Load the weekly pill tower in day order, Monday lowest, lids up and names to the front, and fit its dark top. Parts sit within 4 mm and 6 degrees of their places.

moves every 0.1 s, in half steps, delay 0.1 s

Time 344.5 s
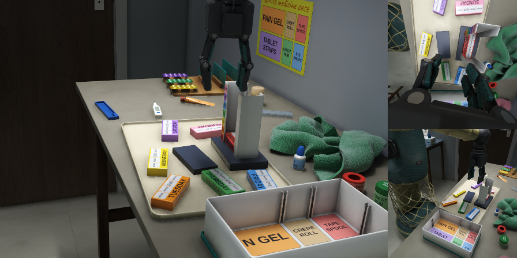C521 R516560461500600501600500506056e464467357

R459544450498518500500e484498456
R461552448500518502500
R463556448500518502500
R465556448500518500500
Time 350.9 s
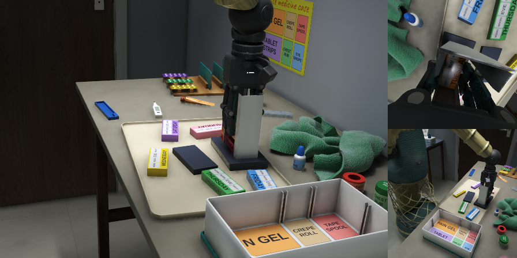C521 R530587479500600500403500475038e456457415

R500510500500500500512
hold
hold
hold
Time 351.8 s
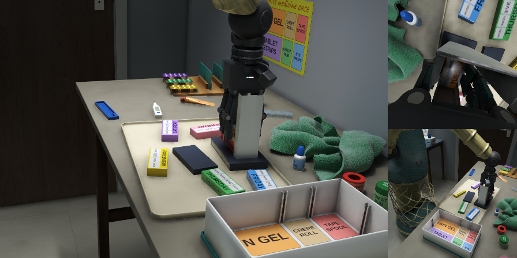C521 R530586479500600500403500475051e456456415

R500436500e482474482
R500424502e480470478
R500420500
R498416500
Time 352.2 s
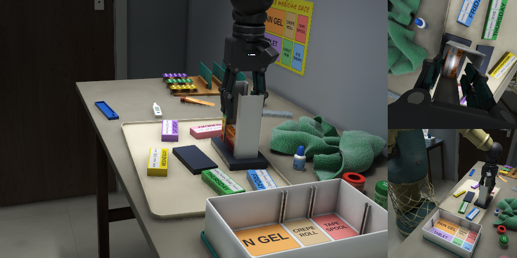C521 R530569479501600500403501475051e451450411

R496420500
R484438496500502500500
R469462491500504500500e470472481
R453486485500506500500
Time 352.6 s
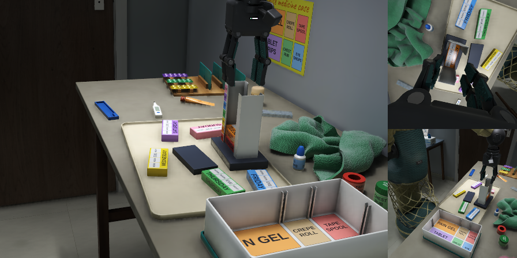C521 R528557479501600500403501476051e444443408

R444504480500508502500
R438520480500508502500
R436532479500510500500
R438544478500510500500e476480496
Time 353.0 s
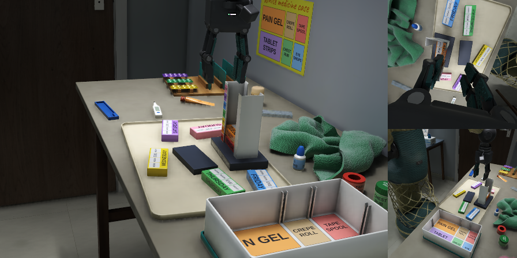C521 R516559474501600500402501482051e437437407

R438554476500508502500e486488497
R442562476500508502500e490492503
R444564478500508500500e491496511
R446564480500508500500e494500516
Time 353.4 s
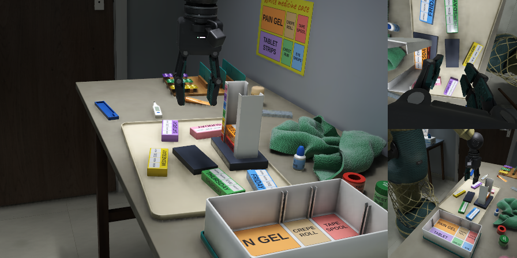C521 R503571469500600500401500489051e434435407

R450566479500508500500e500504518
R456564479500508500500e502506518
R460558482500506500500e504508519
R465548484500504502500e506508517
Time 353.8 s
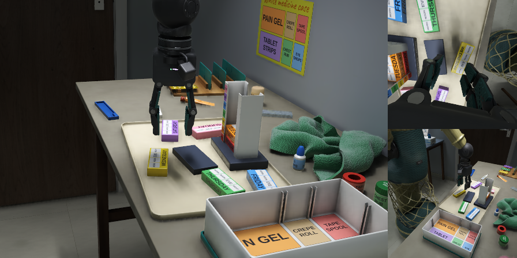C521 R492585464501600500400501495051e434436411

R473538487500504502500e507508515
R486520495e503504508
R494506497e500502502
hold
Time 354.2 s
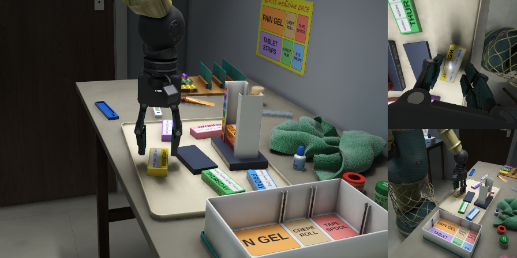C521 R488592462500600500400500497051e435437413

hold
R502510500
R502522500498500498500
R502524500
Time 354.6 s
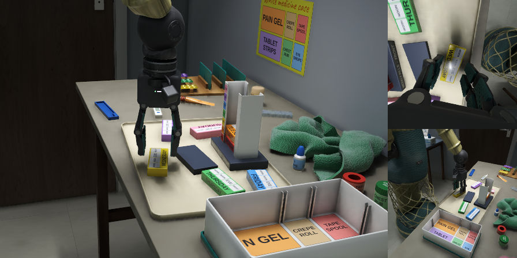C521 R488593462500600500400500497051e435438415

R500518502
R500512502e512508497
R500510500500500500486e511506495
Re506502499
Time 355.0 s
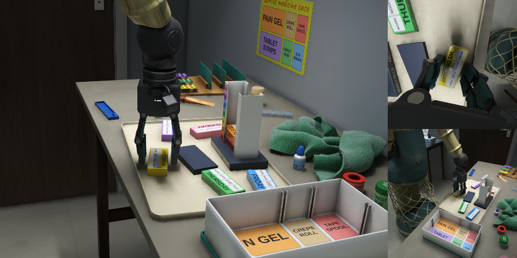C521 R488597462501600499400501497051e437440416

hold
hold
R500498500500498500500
R506486503500484500500
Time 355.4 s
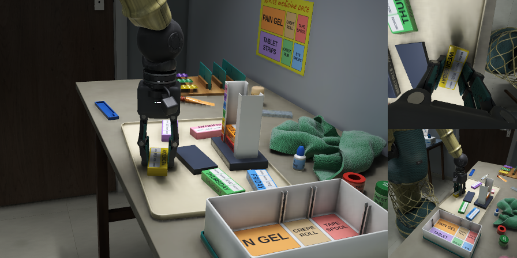C521 R488597462501600499400501497039e438440416

R514472505500466500500
R519460508500450500500
R523452508500440502500
R527446513500430502500
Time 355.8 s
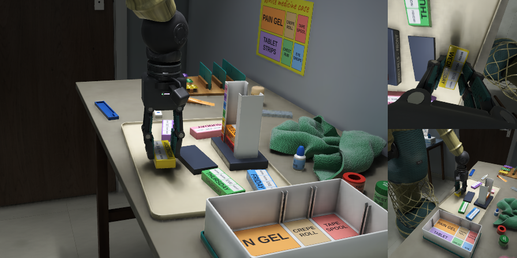C521 R491591464501600499405501468039e440439407

R531442513500424500500e526510420
R533440513500420500500e530516419
R535440512500416500500e534522423
R537440514500416500500e533526429
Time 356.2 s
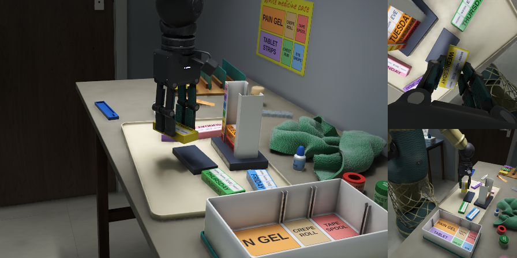C521 R499576467501600499445500417039e446442390

R537440516500416500500e534532437
R537444514500416500500e536536445
R539448514500416500500
R541452512500416500500
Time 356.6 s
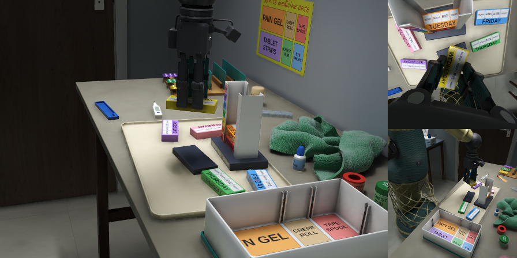C521 R507564470501600499505499400039e453449378

R541456512500416500500e537542468
R541464512500416500500e539548472
R541474512500416500500e538548484
R539482514500414500500e537548492
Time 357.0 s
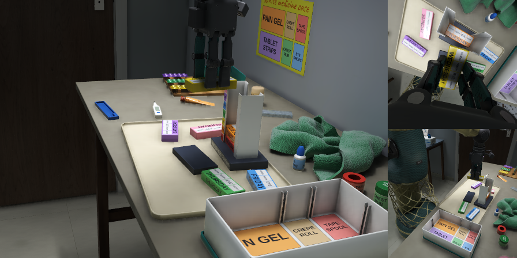C521 R515556472501600500557499418039e461459372

R538488518500414500500e536548498
R536496518500416500500e536548504
R534502518500418500500e534546505
R530504517500422500500e531544507
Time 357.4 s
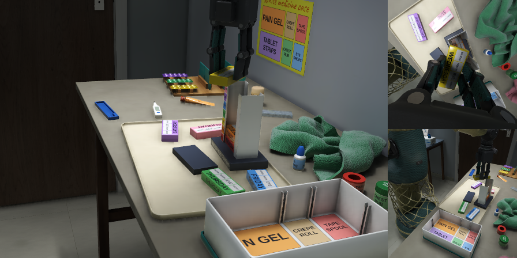C521 R524554476500600500597500475039e469469372

R528504517500428500500e527540509
R525504515500438500500e521534508
R519504510500452500500e516526506
R509502507500472498500
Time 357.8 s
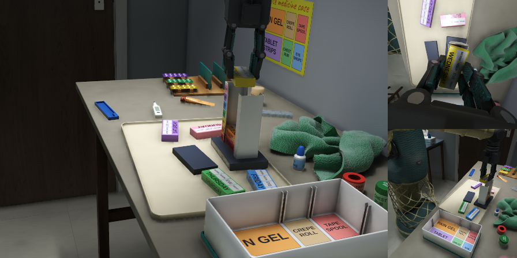C521 R530555479500600499598500521039e474477374

hold
hold
hold
R500510498
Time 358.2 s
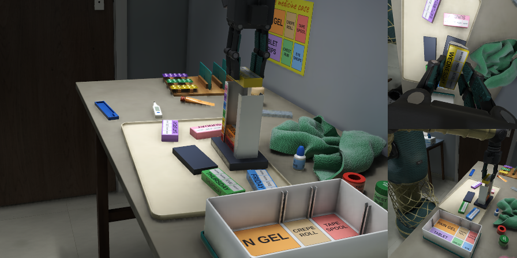C521 R530555480501600499597499525039e474477374

R500520498
R500524498
R500522500
R498524500
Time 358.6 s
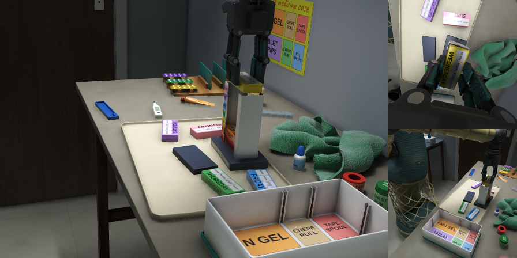C521 R530560479501600499597499525039e475478374

R498532500
R500548500e512524499
R500564502e516532502
R500572500e518534504
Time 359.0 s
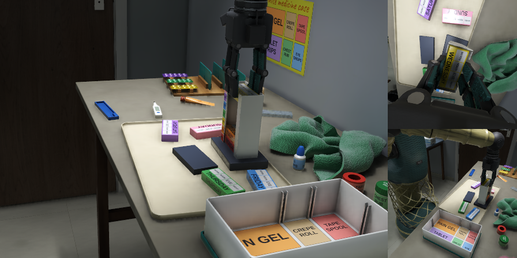C521 R530570479501600499597500525039e477483374

R500568500
R500552500
R500536502
R498520502
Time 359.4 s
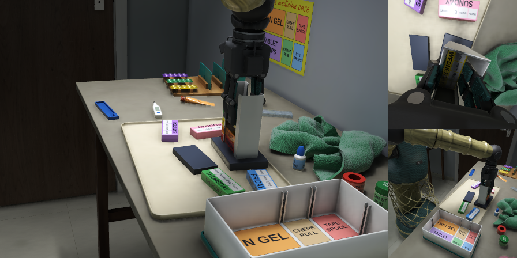C521 R530581479501600499597500525039e479487375

R498512500500500500512
hold
hold
hold
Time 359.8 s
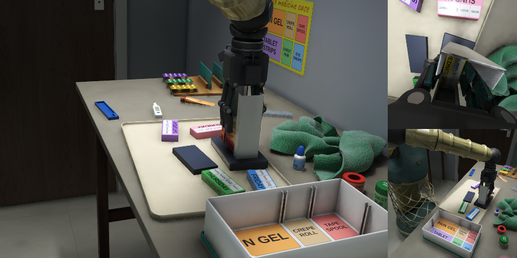C521 R530583479500600499597500525051e480488375

hold
hold
R500484500
R500464500e494490495
R500440502e491480493
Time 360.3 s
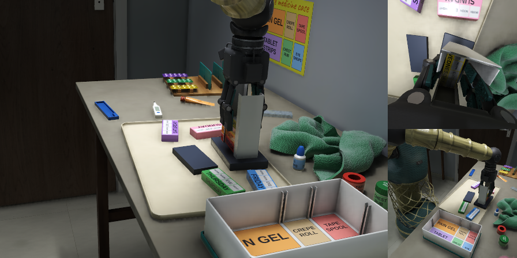C521 R530580479501600499597500525051e479487375

R500426500e486472495
R500410500e481462494
R498406498e479462494
R497422486e481468484
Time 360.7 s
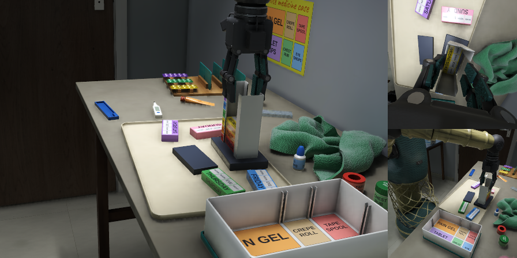C521 R530562479501600500597499525051e475479374

R497446470e485478470
R496470455
R495486449500498500504
R492502443500496500500
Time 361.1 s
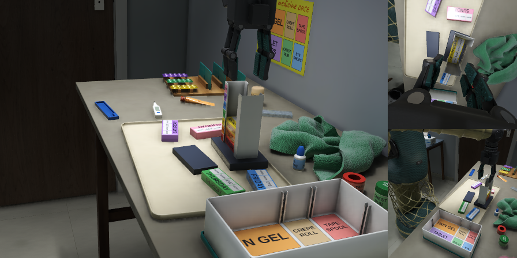C521 R529554470501600500597499525052e472475365

R492514439500496502500
R492526439500496502500e494514443
R490536443500494500500e496520443
R487548448500492500500e497522449
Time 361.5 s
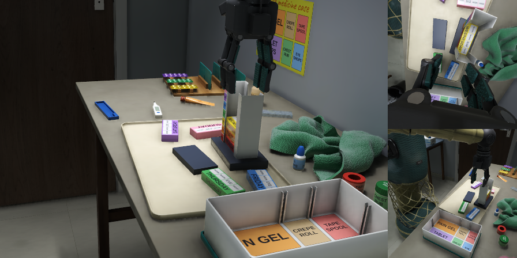C521 R527559457501600500596499529055e470477353

R485554454500492500500e498522458
R484562460500490500500e500524464
R484568464498490500500e503526468
R483570470498490500500e505528472
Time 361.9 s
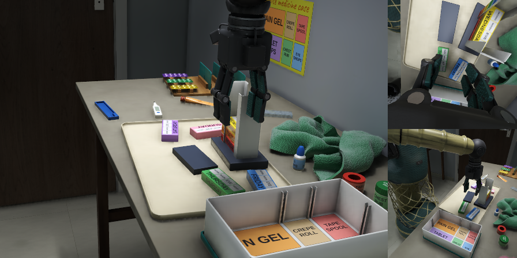C521 R524572448501600500593499536055e470483344

R483568474500490502500e504528476
R482564478500490502500e506528481
R484558480500490500500e506526482
R489550485500492500500e504520484
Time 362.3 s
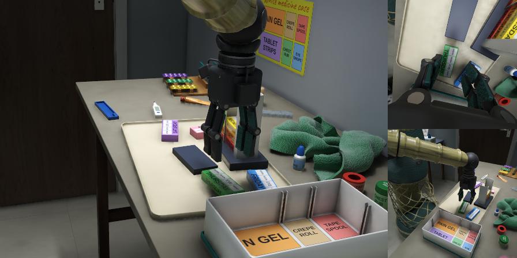C521 R521586443500600500590500543055e471489340

R489540487500494500500e503518488
R495522493
hold
hold
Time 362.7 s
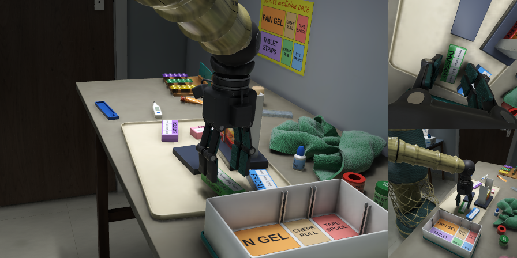C521 R519592441500600500589500545055e472491338

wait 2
R500508500
R500518502
R500522502
R500518500
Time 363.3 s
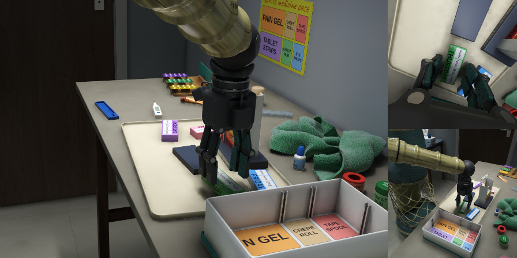C521 R520595441500600500589500545055e472492339

R500512500
R500508500
R500506500
hold
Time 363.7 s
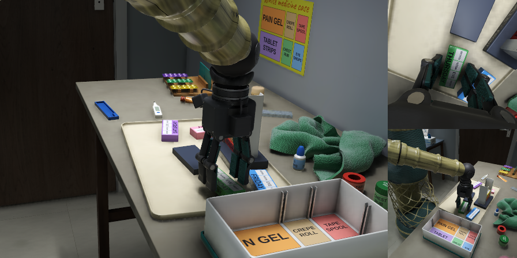C521 R520597441500600500589500545055e473493339

hold
R498498500500500500482
hold
hold
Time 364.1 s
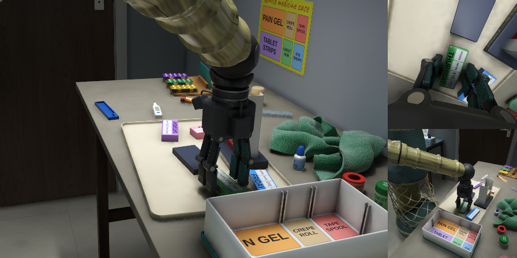C521 R519597441500600500589500545043e473493339

R500500502
R500496502
R502476504500502500497
R501452508500504500500e492482499
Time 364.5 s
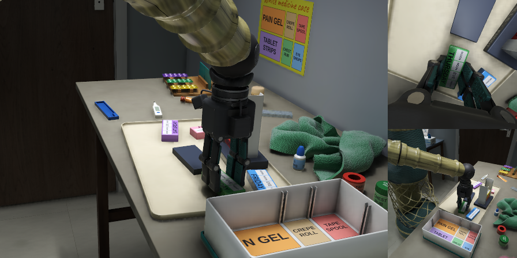C521 R520595441500600500590500545039e472492339

R501432514500506500500e490474503
R502420518500508500500e487466507
R506410523500510500500e487462513
R505408527500510500500e486460519
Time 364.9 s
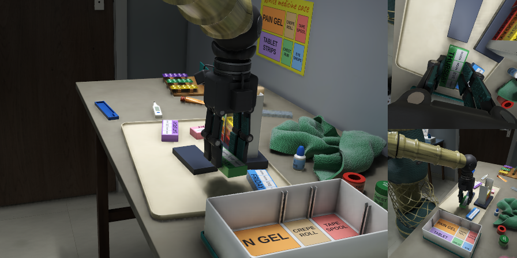C521 R520581444500600500592500540038e470485341

R507410533500510500500e489460527
R508414539500510500500e493464533
R511426549500508500500e500470544
R514440558500508500500e505476555
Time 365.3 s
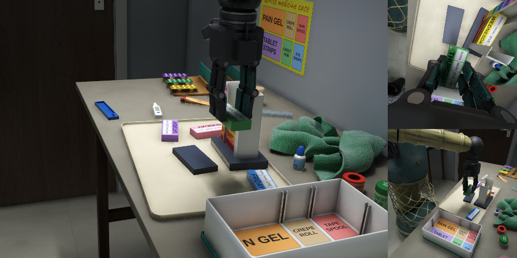C521 R522562452501600500594499533038e468477348

R517460568500508500500e512484565
R521476574500508500500e517494572
R523490575500506500500e519500574
R523500571500506500500e519506572
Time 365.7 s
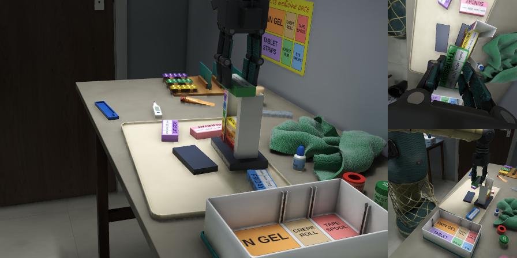C521 R526554467500600500596500528038e471475363

R520504562e516508564
R517506552500504498500e513510552
R509504529e507506529
R503502508
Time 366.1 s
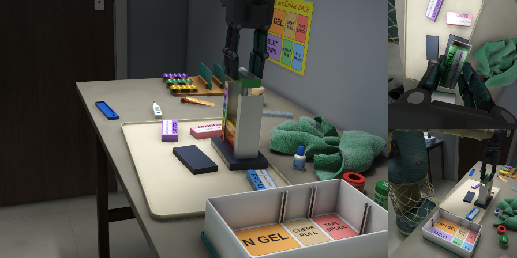C521 R530555479500600499597500525038e474477374

hold
hold
R500510498
R502518496
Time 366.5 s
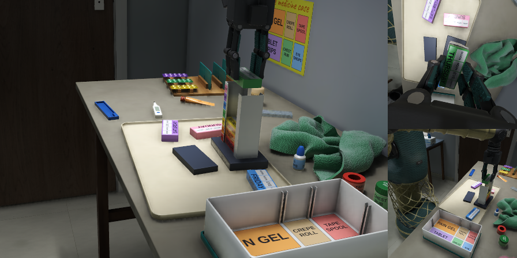C521 R530555479500600500597500525038e474477374

R502522496
R500522500
R498522500
R498524500
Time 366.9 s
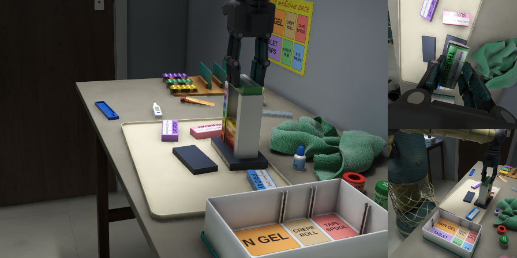C521 R530560479501600500597500525038e475479374

R500536500
R500550502e514526501
R500558500
R500554500
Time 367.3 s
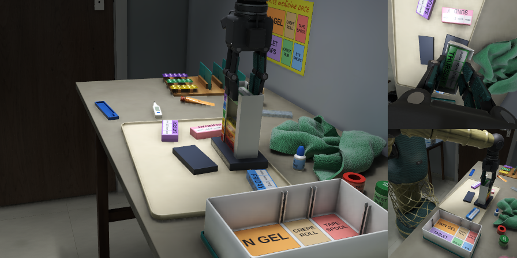C521 R530571479500600500597500525038e477483374

R498542500
R500528500
R500516500
R500510500500500500512
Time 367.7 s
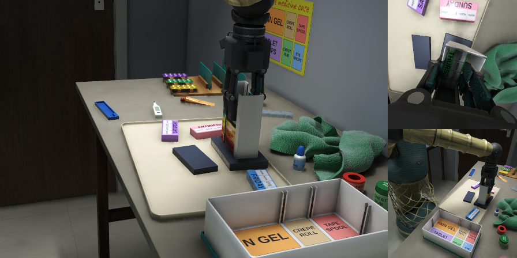C521 R530578479500600500597500525038e478485375

hold
hold
hold
hold
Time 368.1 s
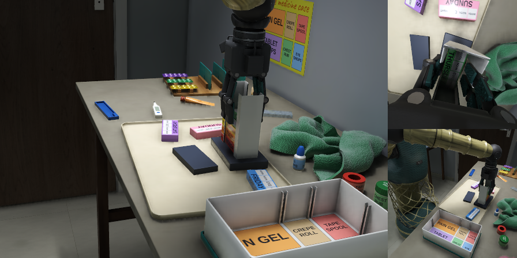C521 R530578479500600500597500525051e478486375

hold
R500488502
R500472502e496494496
R498452500e493486493
R498438500e488476495
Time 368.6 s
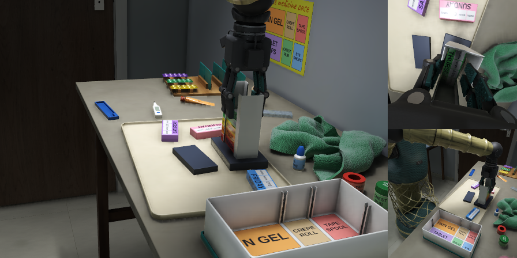C521 R530573479500600500597500525051e478484374

R500426500e484470496
R500424498e484470494
R504440482
R508460463
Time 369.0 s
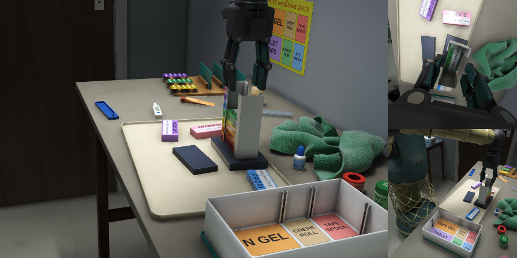C521 R530558478501600500597499525051e474478372

R511482447500502500500
R512494439500504500505e491500451
R513510435e495510447
R513524435500504502500e495514449
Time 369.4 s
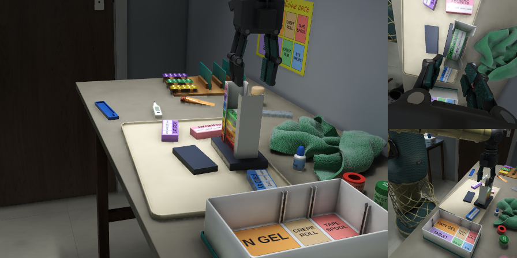C521 R533557463501600500597500523056e472477362

R514538439500504500500e499518454
R514550443500504500500
R511560449500504500500
R510566457500504500500
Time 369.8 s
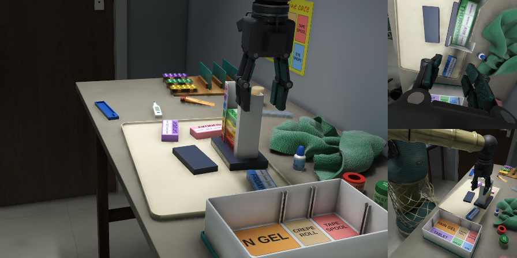C521 R536566452500600500598500520056e472482352

R508572463498504500500e508532477
R507574469498504500500e510534481
R507572471500504500500e510530485
R504564476500504500500e509528487
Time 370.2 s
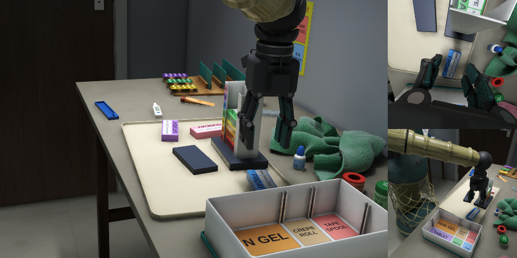C521 R538582445500600500599500517056e474488348

R504554482
R503544486500502500500
R501526492
hold
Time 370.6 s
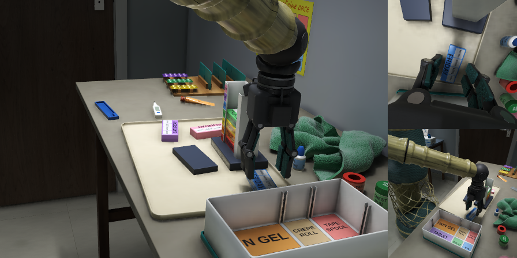C521 R539592441500600500599500515056e476493347

hold
hold
hold
R500508502
R500516502
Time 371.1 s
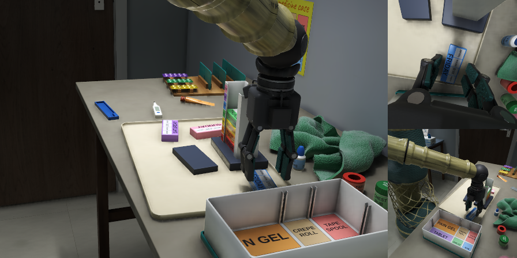C521 R539592442500600500599500515056e476493347

R500520500
R500518500
R498514500
R498510500
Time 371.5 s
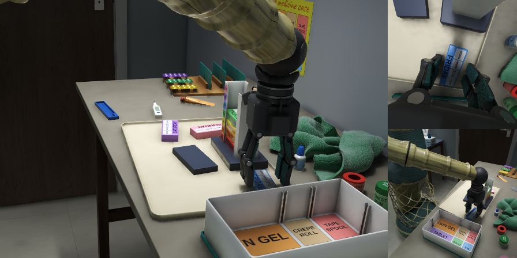C521 R539596442500600500599500515056e476494347

hold
hold
R500500502500500500481
hold
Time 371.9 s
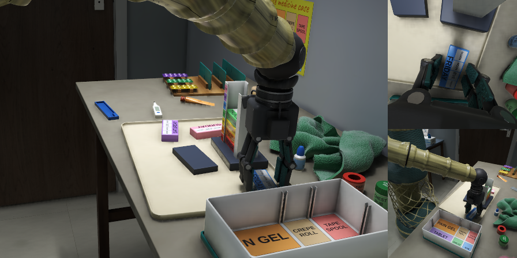C521 R539597442500600500599500515050e476494348

hold
R500498500
R500494500e500504496
R500476500e497496494
